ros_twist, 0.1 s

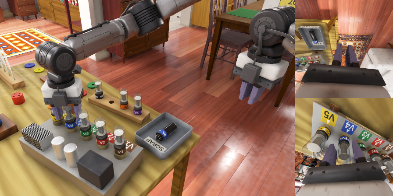R 638 -432 120, 1 0 -100, -74 68 0, 44. L 342 -42 223, 0 0 -100, 16 99 0, 14. Base. Camera 850 70 519, -61 -55 -57, -68 73 2

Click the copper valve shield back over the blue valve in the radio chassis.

right_twist: {linear: {x: -0.004, y: -0.003, z: 0.091}, angular: {x: 0.00, y: 0.00, z: 0.00}}
right_gripper: {position: 0.044}
left_twist: {linear: {x: 0.000, y: 0.000, z: 0.000}, angular: {x: 0.00, y: 0.00, z: 0.00}}
left_gripper: {position: 0.014}
cmd_vel: {linear: {x: 0.000, y: 0.000}, angular: {z: 0.00}}
